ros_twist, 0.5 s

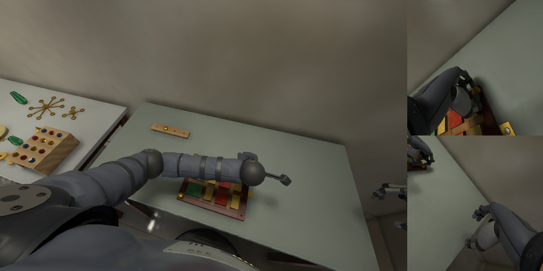R 358 -443 164, 0 0 -100, 94 35 0, 54, tips 15 12 124, 24 81 126, 6 81 126, -10 40 66, -21 39 59. L 441 -76 19, 0 0 -100, -100 1 0, 8, tips 17 -31 106, 18 -63 108, 7 -44 65, -10 -40 58, -21 -41 53. Base. Camera 121 21 634, 58 17 -80, 28 -96 0

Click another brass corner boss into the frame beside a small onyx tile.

right_twist: {linear: {x: 0.000, y: 0.000, z: 0.000}, angular: {x: 0.00, y: 0.00, z: 0.00}}
right_gripper: {position: 0.054}
right_thumb: {thumb_x: 0.000, thumb_y: 0.000, thumb_z: 0.000}
right_index: {index_x: 0.000, index_y: 0.000, index_z: 0.000}
right_middle: {middle_x: 0.000, middle_y: 0.000, middle_z: 0.000}
right_ring: {ring_x: 0.000, ring_y: 0.000, ring_z: 0.000}
right_little: {little_x: 0.000, little_y: 0.000, little_z: 0.000}
left_twist: {linear: {x: 0.001, y: 0.000, z: 0.004}, angular: {x: 0.00, y: 0.00, z: 0.00}}
left_gripper: {position: 0.010}
left_thumb: {thumb_x: -0.002, thumb_y: 0.016, thumb_z: 0.005}
left_index: {index_x: -0.002, index_y: -0.018, index_z: 0.008}
left_middle: {middle_x: 0.000, middle_y: -0.002, middle_z: -0.001}
left_ring: {ring_x: 0.001, ring_y: -0.002, ring_z: -0.002}
left_little: {little_x: -0.001, little_y: -0.002, little_z: -0.001}
cmd_vel: {linear: {x: 0.000, y: 0.000}, angular: {z: 0.000}}
